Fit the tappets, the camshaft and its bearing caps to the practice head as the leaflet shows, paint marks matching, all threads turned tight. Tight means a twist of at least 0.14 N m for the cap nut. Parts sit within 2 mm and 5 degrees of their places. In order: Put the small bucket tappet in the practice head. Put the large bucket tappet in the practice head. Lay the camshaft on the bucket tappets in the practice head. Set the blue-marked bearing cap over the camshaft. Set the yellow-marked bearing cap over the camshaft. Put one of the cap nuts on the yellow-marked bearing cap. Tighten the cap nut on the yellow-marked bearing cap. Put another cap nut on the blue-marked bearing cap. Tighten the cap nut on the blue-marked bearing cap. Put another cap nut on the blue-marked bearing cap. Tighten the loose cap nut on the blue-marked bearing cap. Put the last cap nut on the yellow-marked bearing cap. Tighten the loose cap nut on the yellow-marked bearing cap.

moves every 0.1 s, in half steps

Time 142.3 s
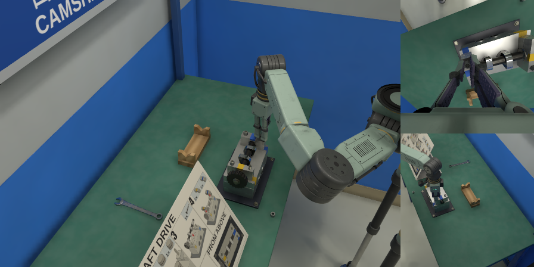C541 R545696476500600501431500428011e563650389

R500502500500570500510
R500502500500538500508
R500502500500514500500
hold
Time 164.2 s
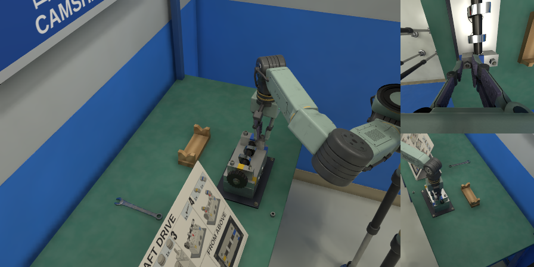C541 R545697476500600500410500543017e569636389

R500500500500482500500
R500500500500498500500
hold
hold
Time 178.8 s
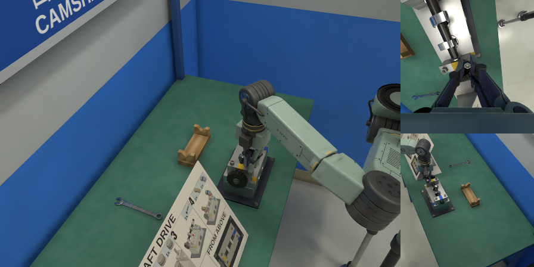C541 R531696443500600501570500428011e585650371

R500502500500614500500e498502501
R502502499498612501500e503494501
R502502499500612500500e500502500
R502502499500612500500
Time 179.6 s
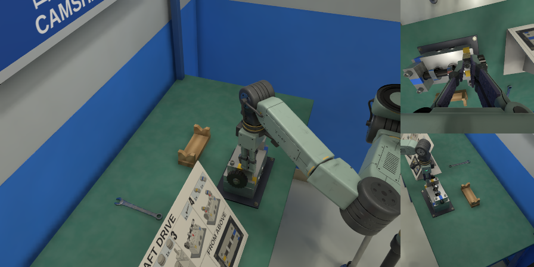C541 R531696443500600500445500417015e583655371

hold
hold
R500500500500500500500
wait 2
R500500500500452500500
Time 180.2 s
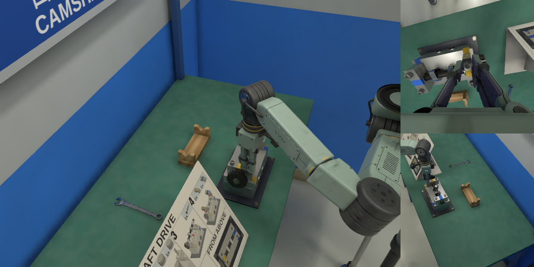C541 R531696443500600500447500415019e583655371

R500498500500406500500e514462500
R502498499500386500500
R500498500500386500500
R500500500500386500500
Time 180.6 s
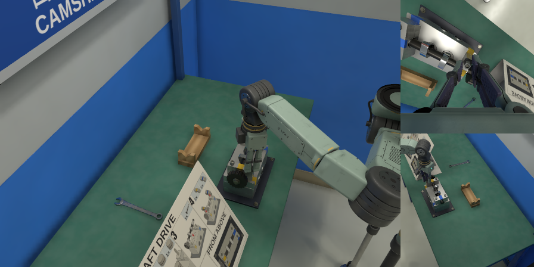C541 R532696443500600500526500403019e586647372

R500500500500382500500
R500498500500384500500
R499498498502386499500e511472505
R499500498500384500500e507486500
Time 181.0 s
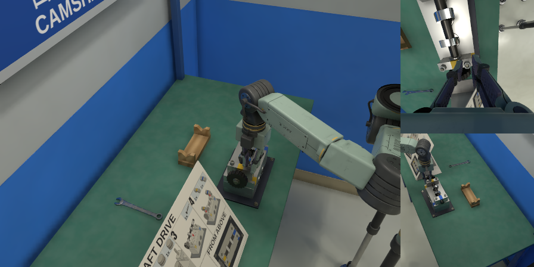C541 R531696442500600500590500456019e589639373

R500500500500384500500e502500499
R500500500500384500500e502500499
R500498500500386500500e501502497
R500498500500384500500e502498499
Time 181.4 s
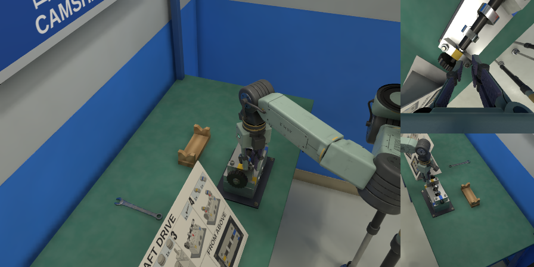C541 R531696442500600500596500528019e589638373

R500500500500386500500e500502500
R500500500500384500500e503498501
R500498500500384500500e500500500
R500498500500384500500e502496499
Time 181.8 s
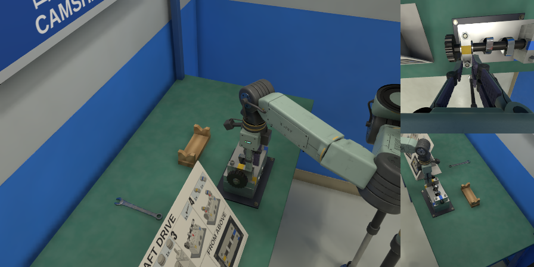C541 R531696442500600500543500590019e589638373

R500500500500382500500e499502498
R500500500500384500500e503496501
R500500500500384500500e498512497
R500500500500384500500e500500500
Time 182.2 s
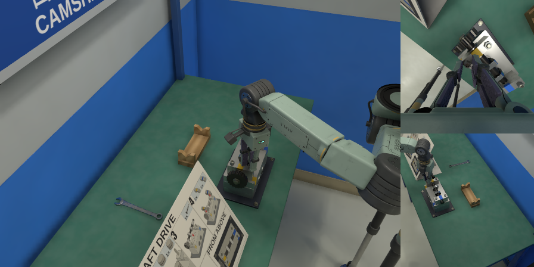C541 R531695442500600500451500587019e589639373

R500500500500384500500e497504499
R502498499500386500500e501496502
R501498502502388499500e499506498
R500500500502404499500e500500500
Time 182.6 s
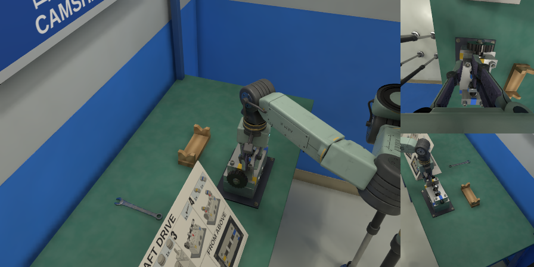C541 R532695443500600501403500523019e589639373

R500500500500424500481
R500500500500454500500
R500500500500482500500
hold
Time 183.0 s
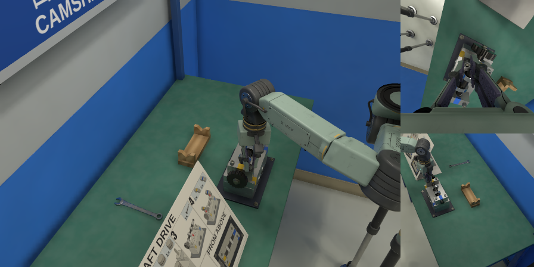C541 R531695443500600501400500495013e590636373

R500502500499502498500
hold
R500500500500502500500
hold
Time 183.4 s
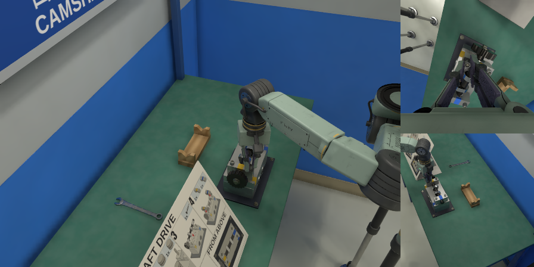C541 R532695443500600500400500496011e590636373

hold
R502500499500546500500
R502502499500594500500e486544490
R502502499500614500500
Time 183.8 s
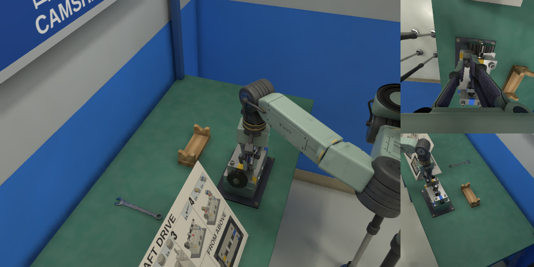C541 R532695443500600500407500538011e588640372

R500502500500616500500
R500502500500618500500
R500502500500618500500e492528496
R500502500500618500500e498514497
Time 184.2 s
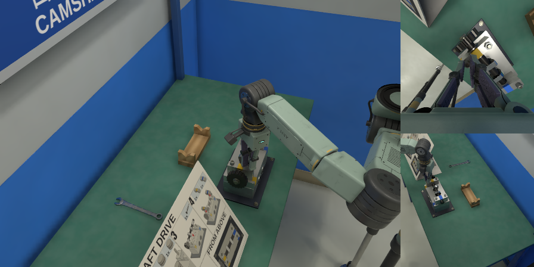C541 R531695442500600500468500595011e585648371

R500502500500616500500e499506498
R500502500500616500500e502498499
R500502500500618500500
R500502500500614500500e503494501
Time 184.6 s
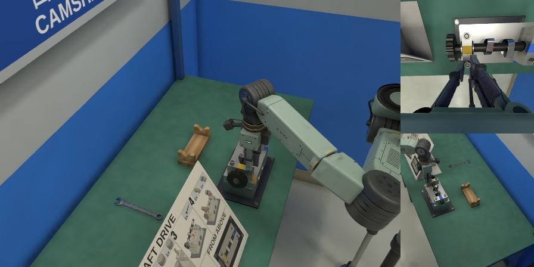C541 R531695442500600500550500587011e585650371

R500502500500618500500
R500502500500618500500e504492499
R500502500500616500500e502500499
R500502500500616500500e497510499
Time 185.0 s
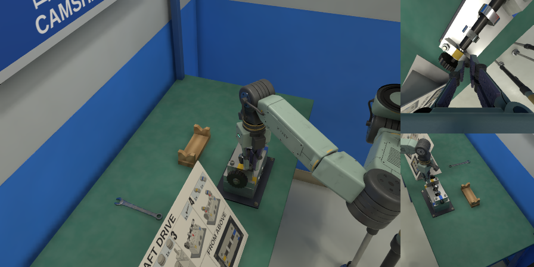C541 R531695443500600500598500519011e585649371

R500502500500616500500e500502500
R501502502500616500500
R501502502500616500500e501492502
R501502502500618500500
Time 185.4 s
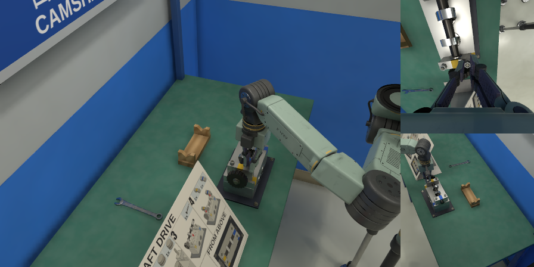C541 R531695443500600500579500439011e585649371

R501502502500616500500e502496499
R500502500500616500500e501494502
R503502501500616500500e500502500
R502502499500614500500e502502499
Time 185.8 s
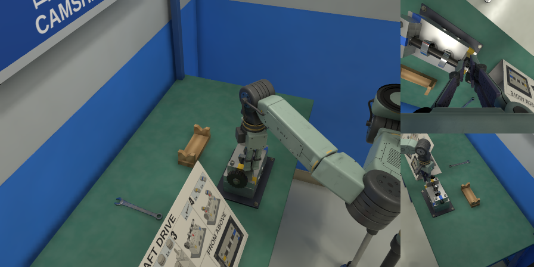C541 R531696443500600500506500400011e585649371

R503502501500612500500
R503502501500594500500e493518500
R500502500500570500510
R502502499500538500508
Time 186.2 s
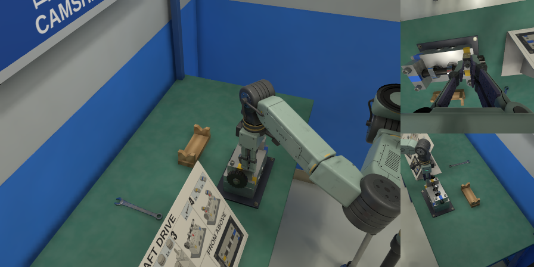C541 R532696443500600500447500415015e584652371

R501500502500514500500
hold
hold
hold
R499500498500452500500
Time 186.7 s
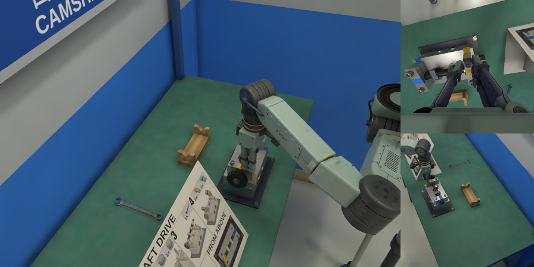C541 R532696443500600500445500416019e584653371

R499498498500404500500
R499498498500386500500
R499498498500384500500
R499500498500384500500e516454506
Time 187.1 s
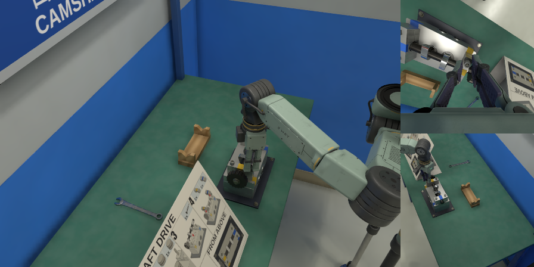C541 R531695443500600500518500402019e587646372

R500500500500384500500
R500498500502384499500e513466506
R500500500502384499500e507486503
R500500500500382500500e501496502
